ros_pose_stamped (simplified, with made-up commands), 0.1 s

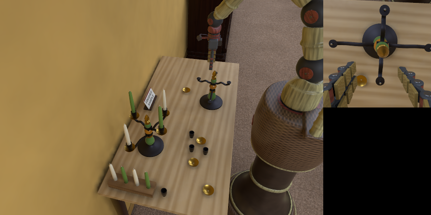R 500 -267 308, -1 0 -100, -18 98 1, 72. Base. Camera 301 1000 1177, 28 -66 -70, -94 -35 -5
pose: {position: {x: 0.5001, y: -0.2667, z: 0.3084}, orientation: {x: 0.089, y: -0.996, z: -0.002, w: 0.004}}
gripper: {position: 0.0721}
base: {forward: 0.0000, left: 0.0000, turn_left: 0.000}

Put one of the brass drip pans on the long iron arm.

pose: {position: {x: 0.5114, y: -0.2706, z: 0.3077}, orientation: {x: 0.189, y: -0.982, z: 0.000, w: 0.002}}
base: {forward: 0.0000, left: 0.0001, turn_left: 0.000}
